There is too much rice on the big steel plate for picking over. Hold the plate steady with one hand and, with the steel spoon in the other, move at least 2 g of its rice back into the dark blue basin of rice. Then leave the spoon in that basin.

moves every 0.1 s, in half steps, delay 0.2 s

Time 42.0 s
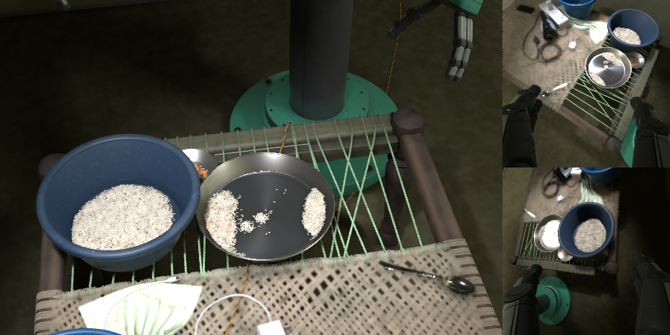C548 R390715537535585460407526474126t500425646i512574647m488574647e400624608 L571719510454581464442502581126t500575645i512426647m488426647e626614567

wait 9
Lt500499500i500501500m500501500
R508506500499500496500t500506500i500494500m500494500 L499506494502502498500t500494500i500506500m500506500
R516514500496498493500t500512500i500489500m500489500 L499516488503502493500t500488500i500512500m500512500
R529526500493498485500t500511500i500489500m500489500 L500528482502504489500t500488500i500512500m500512500
R541534501491498479500t500509499i500490499m500490499 L497536476503506487500t500490500i500511500m500511500
R548540502491498477500t500507500i500489500m500489500 L496540472505508485500t500493500i500511500m500511500
R549542501490500476500t500506500i500489500m500489500e483546506 L497542468504510483500t500495500i500511500m500511500
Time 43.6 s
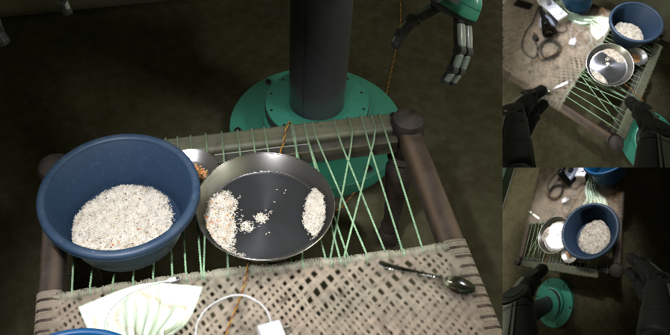C548 R394718537540581458409531473111t500435646i512564647m488564647e399628608 L571723507456584466444504583110t500564646i512437647m488437647e622614563

R553542500492502473500t500506500i500488500m500488500e482546504 L499542467504510483500t500495500i500511500m500511500
R556542502494504473500t500506500i500489500m500489500e484550504 L495540470502510483500t500494499i500511497m500511497
R554542502494504475500t500507500i500489500m500489500e488548503 L497538470502510483500t500493500i500511493m500511493
R551540501496506474500t500508500i500488500m500488500e490550502 L497538470502512483500t500492499i500512487m500512487
R556540502498508474500t500509500i500488500m500488500e490548502 L497536470502512483500t500491498i500512487m500512487
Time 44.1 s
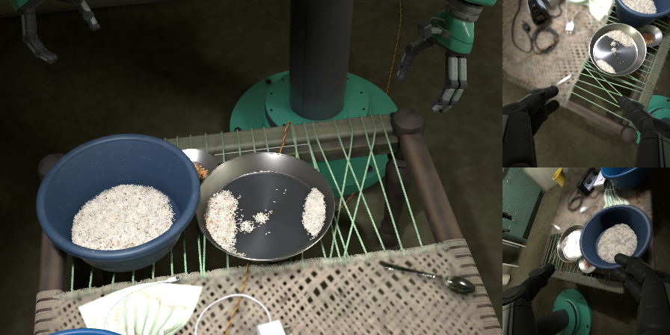C548 R409729537557566451418549470085t500445646i512547647m488547647e396641610 L570734499467591474453508588084t500555646i512453646m488453646e608618549

R556542502499510476500t500509500i500488500m500488500e495548503 L498536472503512485500t500491494i500511490m500511490
R556542502501512477500t500509500i500488500m500488500e498550502 L498538472503514485500t500491491i500511496m500511496
R556540502503512477500t500509500i500489500m500489500e498546500 L496536472503514487500t500490488i500510499m500510499
R554538502505514476500t500511500i500494500m500494500e500544502 L497534470501514487500t500489489i500505500m500505500
R553540500507516478500t500512500i500496500m500496500e507546503 L498538474501514487500t500491493i500505500m500505500
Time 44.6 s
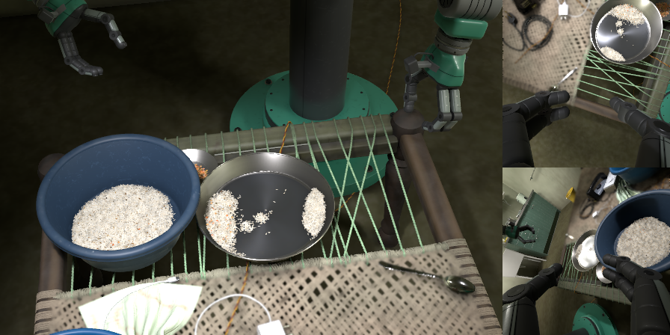C548 R424740537566551445429567476056t500458646i512530647m488530647e394655610 L570745491478595480465511593052t500541640i512472631m488472631e594625538

R555540500510516479500t500512500e508542500 L499538476503516487500t500493497i500504500m500504500
R552540503510516481500t500506498i500494498m500494498e508540500 L498536472503516487500t500494500
R552542503511516483500t500502500i500499500m500499500e510538500 L498538472501516487500t500495500
R551540501513516485500t500503500e511534495 L498538474502516489500t500493500
R549538501515518486500i500502501m500502501e516532496 L498538474502516489500
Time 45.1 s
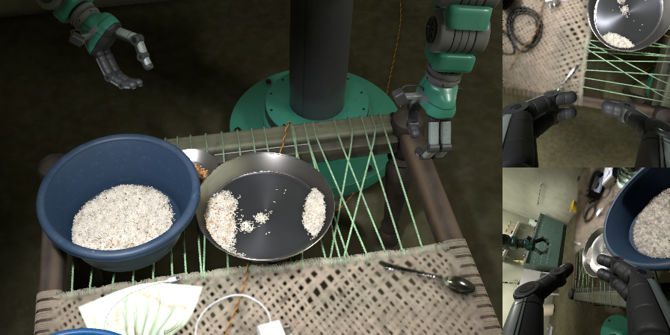C548 R439751537567541438442581491032t500474646i512522647m488522647e395667611 L570755483487598486481511598030t500527629i512480631m488480631e585635529

R551542501516518488500t500502500e520532496 L499542476502518489500t500500499i500501499m500501499
R549542501516516488500i500501500m500501500e520530489 L498542472502518491500t500498499i500503499m500503499
R549542501518516490500e522528487 L497542470502516491500t500500499i500501500m500501500
R549544501519516492500e526526486 L499546476502518491500t500497499i500502499m500502499
R547544500521516491500e529526481 L498544472501518494500t500499501i500499501m500499501
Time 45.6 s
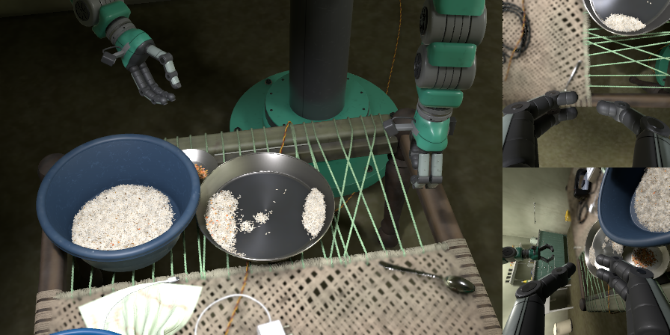C548 R453762537561541433454588511030t500476646i512522647m488522647e400677609 L569766476494599490498510600023t500522629i512482630m488482630e578647521

R545544500521516491500e532524480 L499550476503518493500t500499501i500499500m500499500
R545544500521516493500e534520478 L498550474503518493500
R545544500521514495500e536516469 L499550476501518494500i500499500m500499500
R543544501522514497500e539514465 L501550475501518494500
R543546499524514497500e545514463 L500548473501516496500
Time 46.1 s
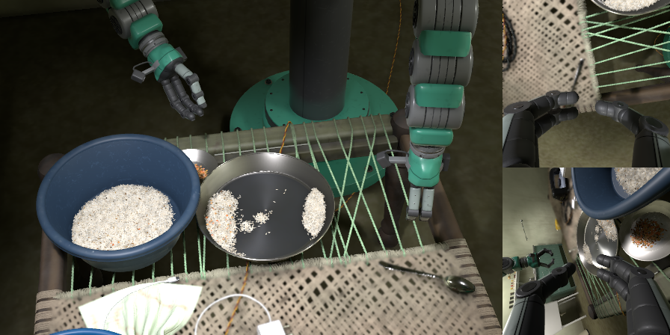C548 R466775537554549432465587534030t500476646i512523647m488523647e408684604 L569779469500600494516505599021t500520629i512482630m488482630e573662515

R543546501524514497500e548512460 L499552478503516497500
R543546501524514497500e552510458 L497550476502518498500
R543546499524512499500e557508452 L497552476501518496500
R541544499522510499500e559506454 L500548480501516496500
R537540500520510500500e557506463 L501546479500512498500
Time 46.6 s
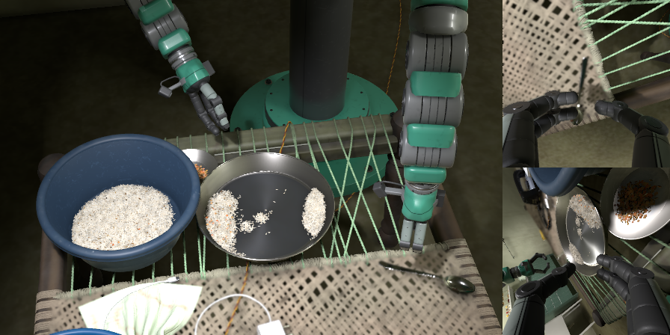C548 R478788537548561437474578557030t500476646i512523647m488523647e421688593 L568793462503600497532502595021t500520629i512482630m488482630e572680510

R527532500516508500500e545504473 L500534484500510500500
R516520498511506502500e531502483 L498524492500508500500
R508508498 L499510496
hold
R498500498502500500500
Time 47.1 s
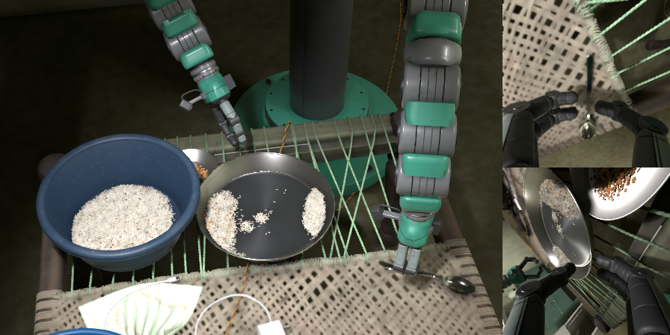C548 R486798537543571445480568571030t500476646i512523647m488523647e434690584 L568804458505600498543500590021t500520629i512482630m488482630e572696509

hold
hold
R501508496 L498512502
R504518491 L497526505500498500500
R503526487 L496538509500496500500
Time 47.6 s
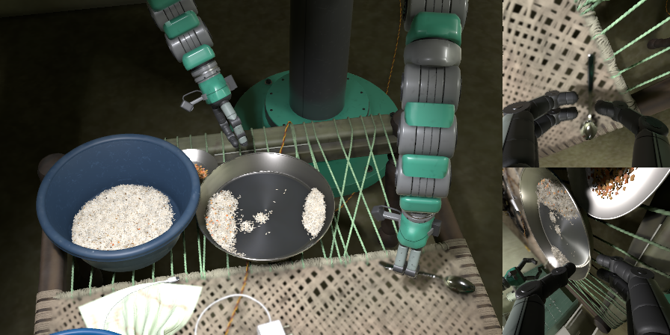C548 R487798537543572445480567572030t500476646i512523647m488523647e434690583 L569804457505600497543500590021t500520629i512482630m488482630e572696509

R503528487 L496544511
R506528488 L500540508
R506524488 L500528502
R504518489 L500518500
R502512491 L500514500
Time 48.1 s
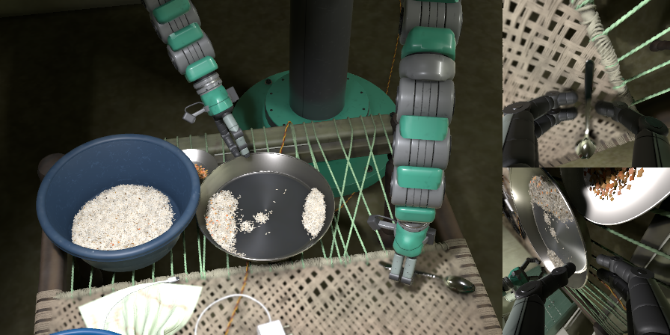C548 R488805534543572446480567572030t500476646i512523647m488523647e440694577 L568814459505600498542500591021t500520629i512482630m488482630e571705510

R501506496 L500508500
hold
hold
Rt500505500i500495500m500495500 Lt500495500i500505500m500505500
hold
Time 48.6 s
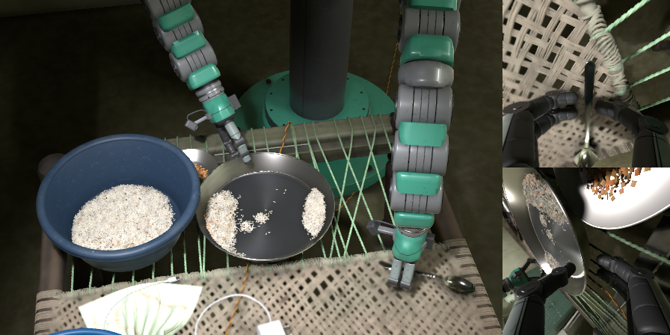C548 R488808532543572445480567572030t500476646i512523647m488523647e443696574 L568817459505600498542500591021t500520629i512482630m488482630e571708510

Rt500505500i500495500m500495500 Lt500495500i500505500m500505500
Rt500505500i500495500m500495500 Lt500497500i500505500m500505500
Rt500505500i500495500m500495500 Lt500497500i500505500m500505500
Rt500505500i500495500m500495500 Lt500497500i500505500m500505500
Rt500505500i500494500m500494500 Lt500501500i500500501m500505500
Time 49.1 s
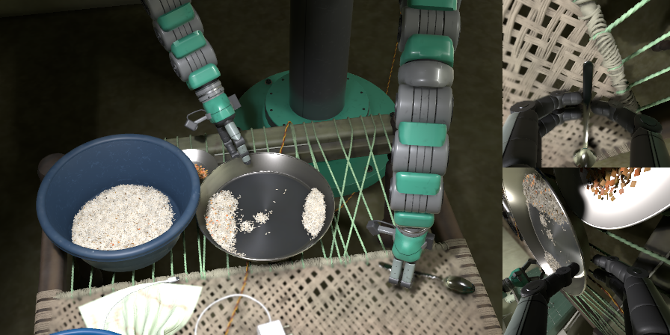C548 R488808532543572445480567572017t500483646i512517647m488517647e443696574 L568817459505600497542500591009t500514630i512488630m488488631e571708510

Rt500505500i500494500m500494500 Lt500500499i500501499m500501499
Rt500505500i500494500m500494500 Lt500497498i500502499m500501499
Rt500505500i500494500m500494500 Lt500495497i500503498m500502498
Rt500501499i500499499m500499499 Lt500495497i500503498
Rt500504498i500497498m500498498 Lt500495498i500504498m500504498
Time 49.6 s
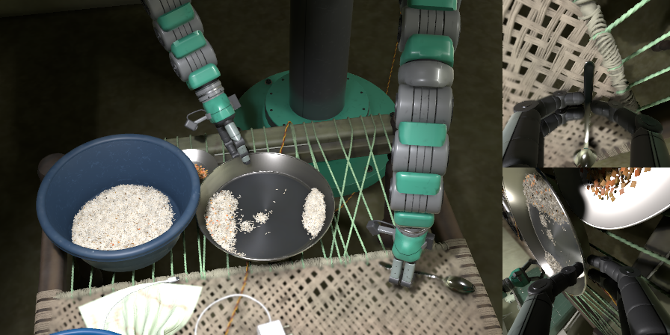C548 R488808532543572445480567572003t500489646i512509647m488509647e443696574 L568817459505600497542500591006t500514629i512490630m488490631e571708510

Rt500507496i500495497m500496497
Rt500509496i500494497m500495498
hold
Ri500494498
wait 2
L500496500
L500490500
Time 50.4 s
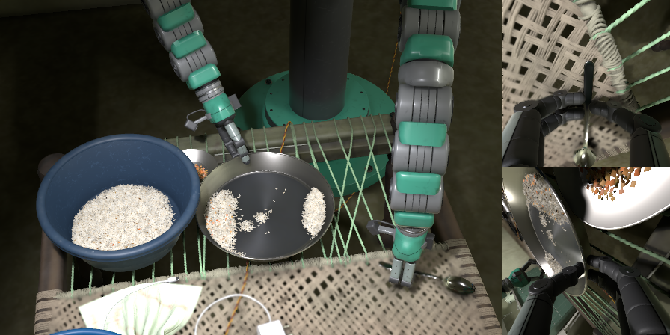C548 R488808532543572445480567572000t500491645i512508646m488506646e443696574 L568817459505600497542500591005t500513629i512490630m488491630e571708510

L500486500
L500484500t500498499i500502499m500502499
L500480500
L500476500
L500474500
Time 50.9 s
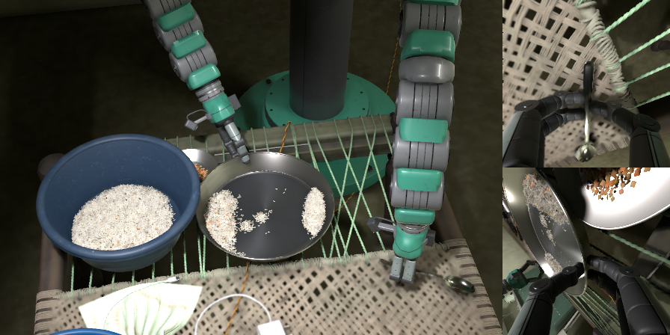C548 R488808532543572445480567572000t500491645i512508646m488506646e443696574 L568814459505600497542500591003t500512629i512491630m488492630e571705510

L500478500
L500488500
L500496500502498500500
hold
L500500500500500500500
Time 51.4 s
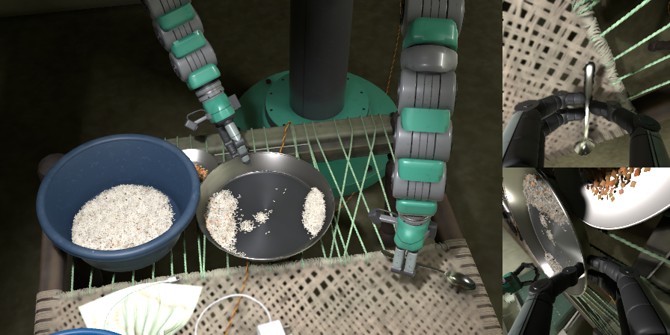C548 R488808532543572445480567572000t500491645i512508646m488506646e443696574 L568809459505600497542500591003t500512629i512491629m488492630e571698509

L500498500
L496492499499500494500
L488486501496498491500
L474474502493494487500
L460464505495492485500
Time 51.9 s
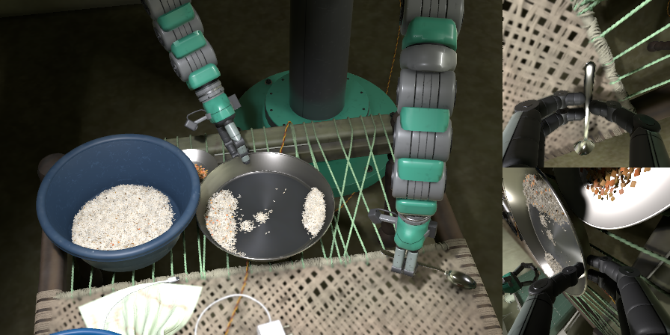C548 R488808532543572445480567572000t500491645i512508646m488506646e443696574 L567808459506600498541500591003t500512629i512491629m488492630e570698509

L440458507496494491500
L425460511499494496500
L415466515502492502500
L412472520503492505500
L410478526504492509500
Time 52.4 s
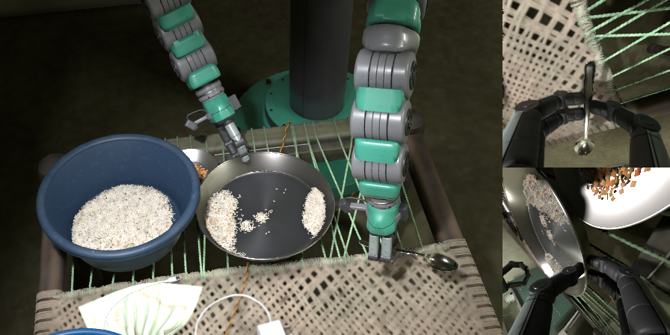C548 R488808532543572445480567572000t500491645i512508646m488506646e443696574 L554799461515599494536500593003t500512629i512491629m488492630e555689512

L408482529505492511500
L411482532505492513500
L412482536505492515500
L415484542505492515500
L418486547506492517500
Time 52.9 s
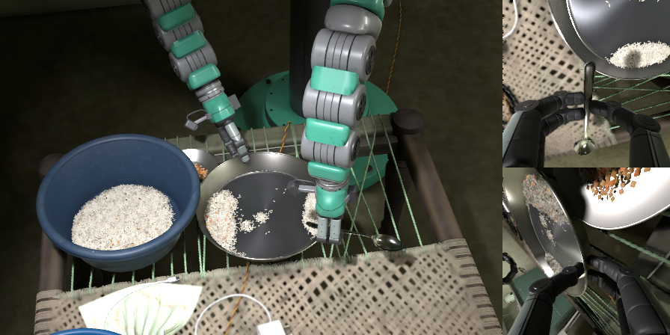C548 R488808532543572445480567572000t500491645i512508646m488506646e443696574 L529793469507600499529499596003t500512629i512491629m488492630e542683516

L422488552506492519500
L424490552504492520500
L426498552505494521500
L431508557507494521500t500497498i500502501
L438510553505494521500
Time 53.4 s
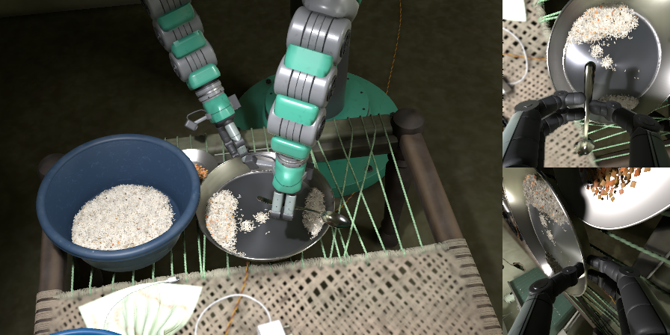C548 R488808532543572445480567572000t500491645i512508646m488506646e443696574 L506789481490600502521500598003t500512629i512491629m488492630e534676521

L445510549505494521500
L454508543505496521500
L463506537504496518500
L476506528503496514500
L481502517502498510500
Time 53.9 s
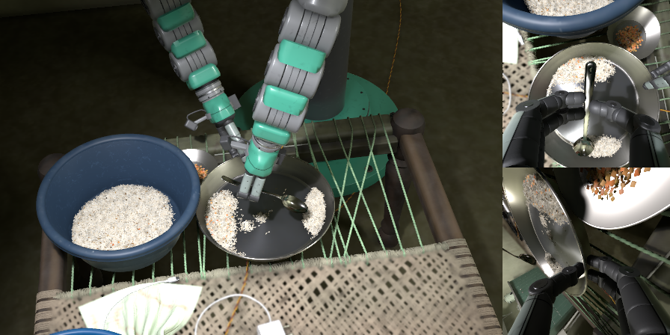C548 R488808532543572445480567572000t500491645i512508646m488506646e443696574 L489791495471595506516499599003t500512629i512492631m488492630e531675525

Rt500507497i500493497m500495498 L491500506
hold
L500500500
hold
L500502500
L502514498500500502500
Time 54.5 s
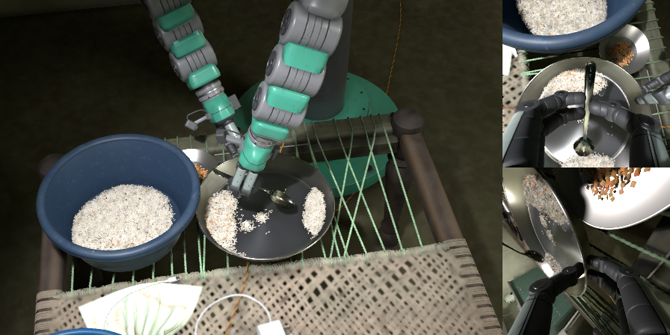C548 R488808532543572445480567572000t500491645i512508646m488506646e443696574 L485792500464593507514498599003t500512629i512492631m488492630e531676526

L505528495499500504500
L511532495499500506500
L518526496
L526516496500500502500
L532508495
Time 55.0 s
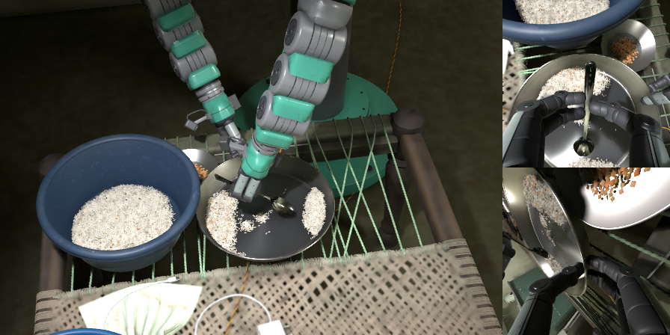C548 R488808532543572445480567572000t500491645i512508646m488506646e443696574 L486797499461592507515499599003t500512629i512492631m488492630e533681525

L534502494
L532500495
L530502495502500498500
L524504499501500494500
L516508500498500490500
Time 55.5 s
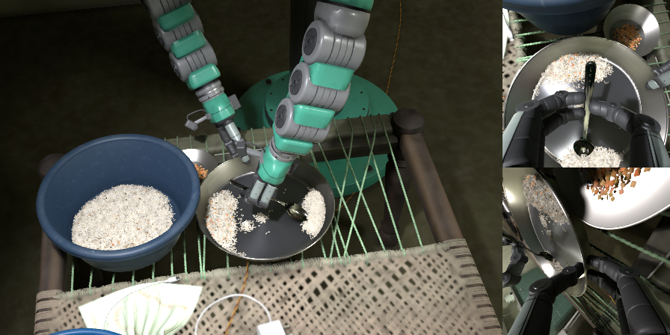C548 R488808532543572445480567572000t500491645i512508646m488506646e443696574 L494799498460591507515499599003t500512629i512492631m488492630e540682523

L508510500497500486500
L500514502498500480500
L494520501496500474500
L490524502495500470500
L490524500494500466500
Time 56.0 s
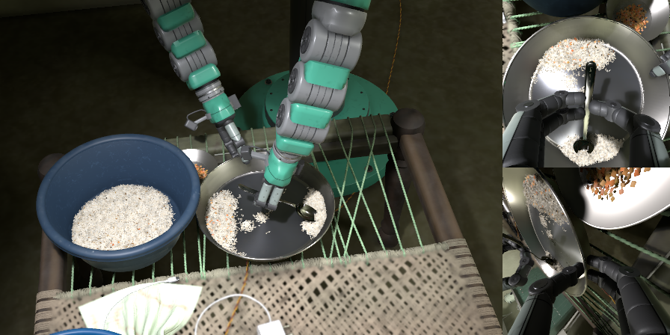C548 R488808532543572445480567572000t500491645i512508646m488506646e443696574 L498801497470595506514498599003t500512629i512492631m488492630e537682524

L492524500492500463500
L494520499492500463500
L496512501493500469500t500497499i500502499m500503499
L496500501494500475500
L490478500
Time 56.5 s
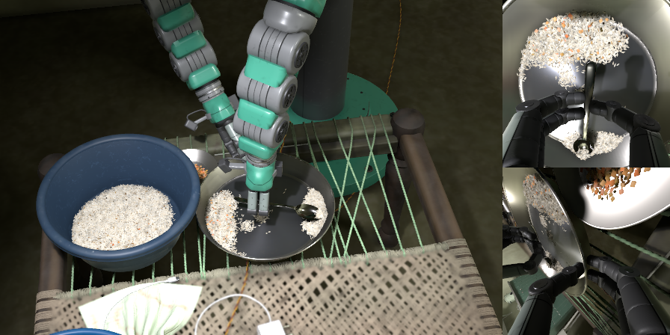C548 R488808532543572445480567572000t500491645i512508646m488506646e443696574 L497808497501600501514499599003t500512629i512492631m488492630e518689530

L484468502
L490476502500500498500
hold
hold
hold
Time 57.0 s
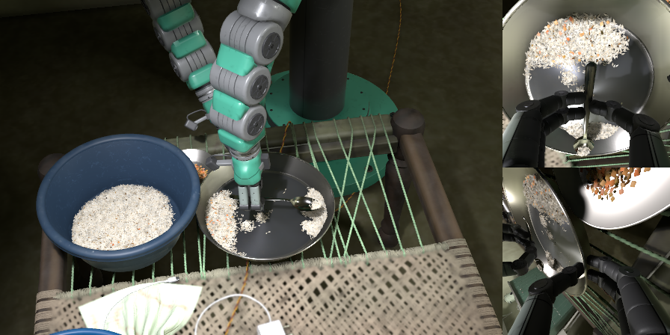C548 R488808532543572445480567572000t500491645i512508646m488506646e443696574 L495804498512599498514500599003t500512630i512492631m488492631e511688534

L500500500
hold
L500496500500498500500
L496486499501494504500
L489474498500488508500
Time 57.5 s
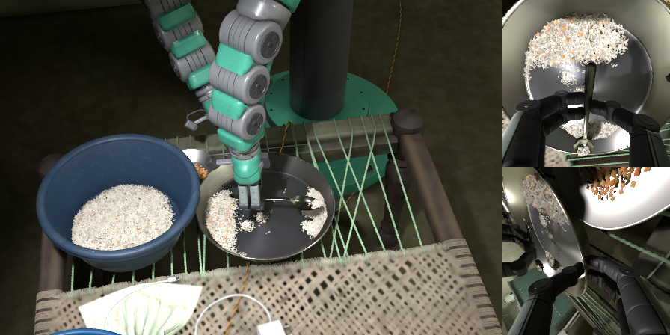C548 R488808532543572445480567572000t500491645i512508646m488506646e443696574 L495804498513599498514500599003t500512630i512492631m488492631e511688534

L485458497501480512500
L479444497502476516500
L466434495500478518500
L453432500498486519500
L440436507498496519500
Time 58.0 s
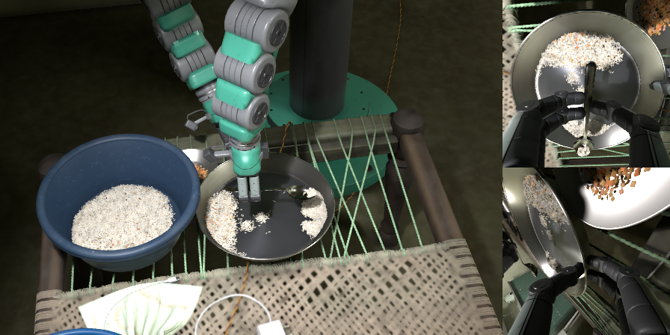C548 R488808532543572445480567572000t500491645i512508646m488506646e443696574 L491795497504600500500500600003t500512630i512492631m488492631e513679533

Rt500506497m500494497 L428434508496506519500
L418440508494514520500
L412450512492516518500
L404458511491518516500
L400466512491518516500
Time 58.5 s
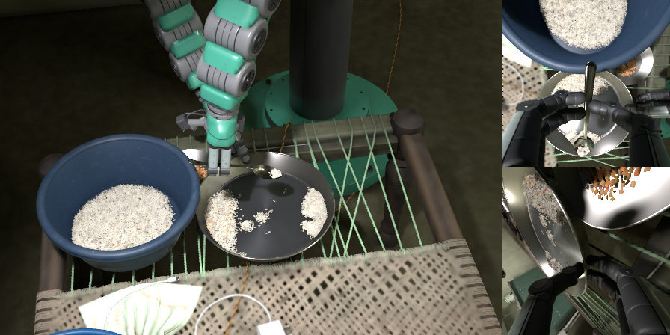C548 R488808532543572445480567572000t500490645i512508646m488506645e443696574 L473777499485599497499503600003t500512630i512492631m488492631e511664537

L400472510493516516500
L399478506495514513500
L397488505497512513500
L402496500499510515500
L419502496502506518500
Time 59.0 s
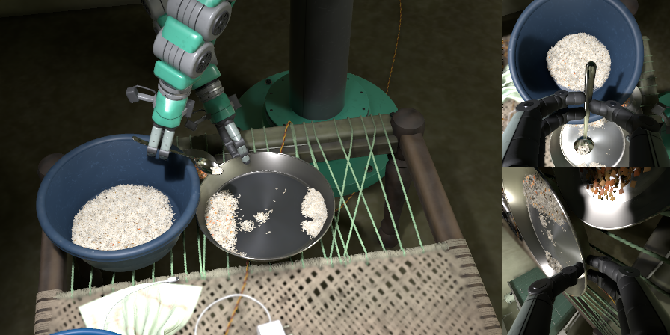C548 R488808532543572445480567572000t500490645i512508646m488506645e443696574 L446768501471595493513511599003t500512630i512492631m488492631e502663543

L436506490505500523500
L451506484507496529500t500496498i500503499m500503497
L467506481508494535500
L477508481510494537500
L487508480510494537500
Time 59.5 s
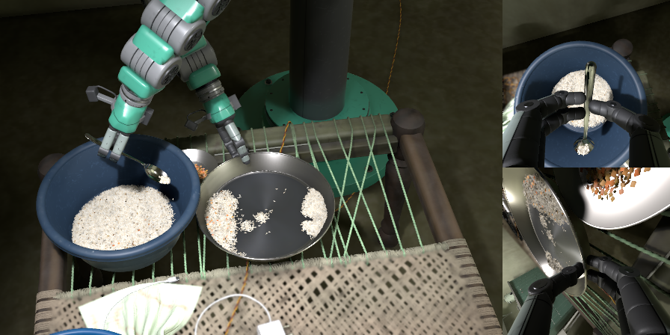C548 R488808532543572445480567572000t500490645i512508646m488506645e443696574 L424767500454589497515511598003t500512630i512492631m488492631e498678540

L501508485508494537500
L513508487511496539500
L522506487511498539500e588576470
L524504488509498539500e581576476
L522506489508498537500e572580484
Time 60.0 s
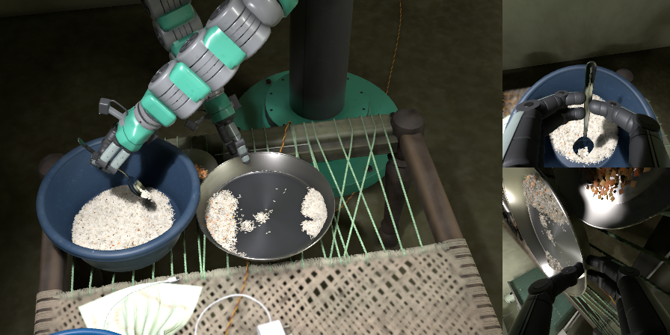C548 R488808532543572445480567572000t500490645i512508646m488506645e443696574 L420768496427568501507506600003t500512630i512492630m488492630e514692532

L520506489509498531500e557576489
L514502491507498523500e539558493
L509504496504500516500e524540499
hold
L502502500500500502500
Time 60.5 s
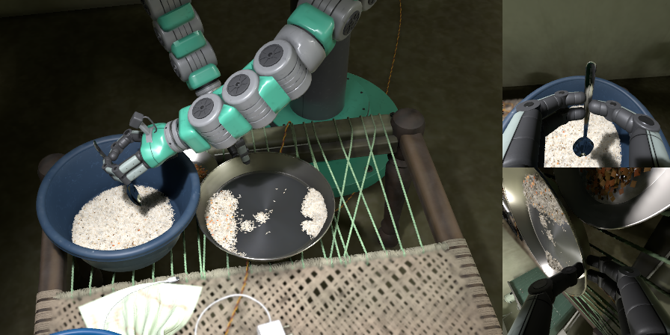C548 R488808532543572445480567572000t500490645i512508646m488506645e443696574 L425768493410544504504500600003t500512630i512492630m488492630e530710528

hold
hold
L504490501499500496500
L511478504499500488500
L524464507498500480500
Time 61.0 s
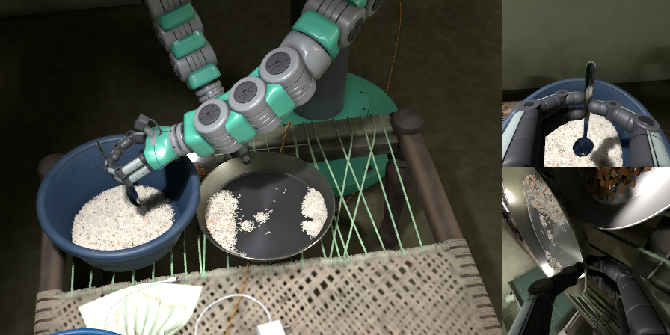C548 R488808532543572445480567572000t500490645i512508646m488506645e443696574 L425768493409541504504500600003t500512630i512492630m488492630e532712528

L531450509496500472500e495378505
L544454513496500466500e495376513
L554464510496500466500e494384520
L570486509498498466500e493396522
L581500506498494466500e491410523
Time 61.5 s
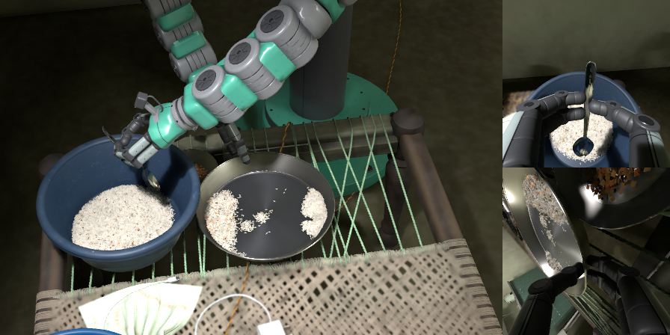C548 R488808532543572445480567572000t500490645i512508646m488506645e443696574 L433759495419558502504502600003t500512630i512492630m488492630e532687529

L585520505501492467500
L582534502504492470500
L580546498504490474500
L577556497505488478500
L577558495506488480500
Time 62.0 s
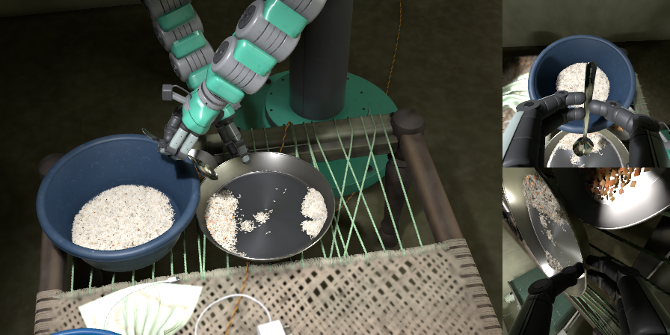C548 R488808532543572445480567572000t500490645i512508646m488506645e443696574 L455762496439579497498502600003t500512630i512492630m488492630e531667534

L573558496506490480500
L564560500504492481500
L551562501502494483500
L539560501501496485500
L532558505501500487500
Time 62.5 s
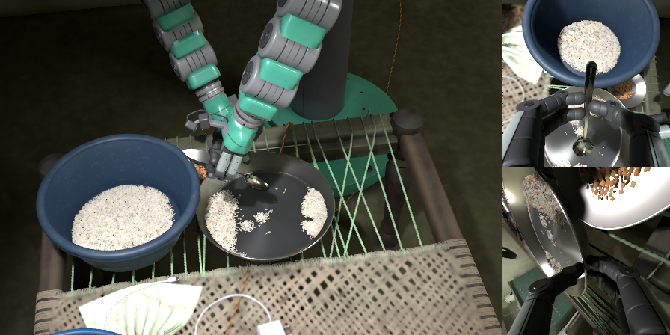C548 R488808532543572445480567572000t500490645i512508646m488506645e443696574 L475778495454589496488498599003t500512630i512492630m488492630e533669531

L524546505502500491500
L513528505501500494500
L506512501
hold
hold
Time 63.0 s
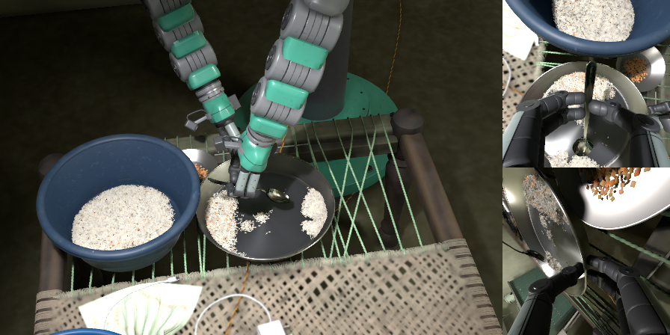C548 R488808532543572445480567572000t500490645i512508646m488506645e443696574 L484791496462593497487498599003t500512630i512492630m488492630e533677529

Lm500503499
L502502500
L510514500
L516528500498500502500
L521530501499500504500
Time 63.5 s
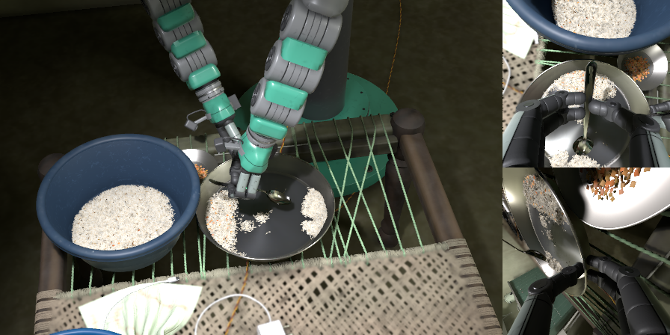C548 R488808532543572445480567572000t500490645i512508646m488506645e443696574 L484792496463593497487498599003t500512630i512492630m488492631e533677529

L523526501499500504500
L527516502
L531508503500500502500
L533502503
L532502505
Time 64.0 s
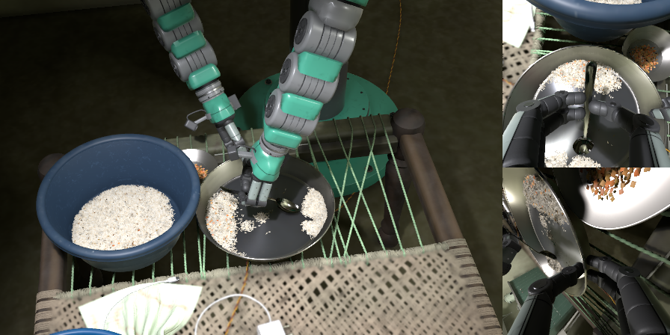C548 R488808532543572445480567572000t500490645i512508646m488506645e443696574 L490798496461592496487499599003t500512630i512492631m488492631e539683528

L530502504502500498500
L523504503501500496500
L517508502500500492500
L509510502501500487500
L498514502504500481500
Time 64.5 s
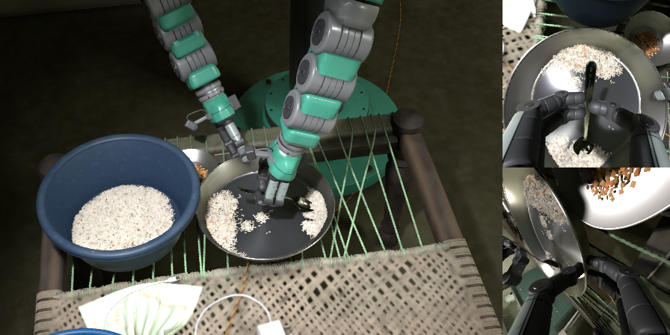C548 R488808532543572445480567572000t500490645i512508646m488506645e443696574 L498799497461592496487498599003t500512630i512492631m488492631e545682528

L492518502503500475500
L490522500503500469500
L490526500504500464500
L494528499503500460500
L497522497501500461500
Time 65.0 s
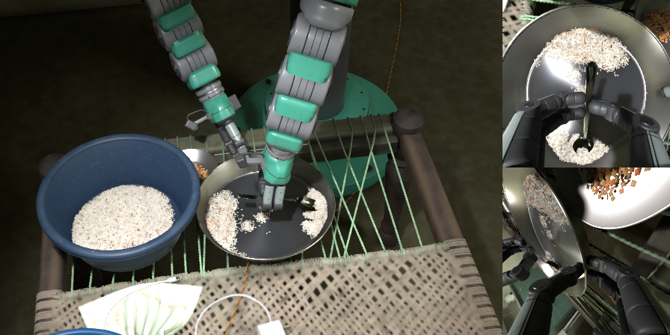C548 R488808532543572445480567572000t500490645i512508646m488506645e443696574 L498804497479598499487498599003t500512630i512492631m488492631e532683527

L497512497501500467500
L496502499501500475500
L489480498501500485500
L485466497
L489476498500500498500
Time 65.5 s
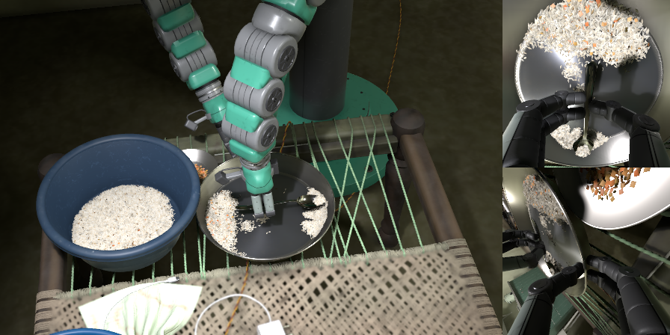C548 R488808532543572445480567572000t500490645i512508646m488506645e443696574 L498808497510599502486499599003t500512630i512492631m488492631e516693531

L496492501
hold
hold
hold
L494484499499500504500
